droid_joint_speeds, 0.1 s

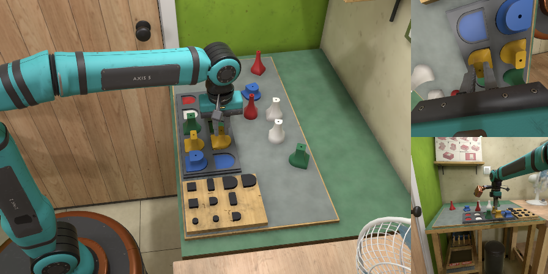R joints -14 -4 104 0 79 -77, 599 140 75, 1 1 -100, -100 -2 -1, 17. Base. Camera 520 -623 823, 3 70 -71, 100 -8 -4

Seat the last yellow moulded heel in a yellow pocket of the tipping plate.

[-0.01, -0.01, 0.01, -0.03, -0.03, 0.01, 0.67, 0.000, 0.000, 0.00]
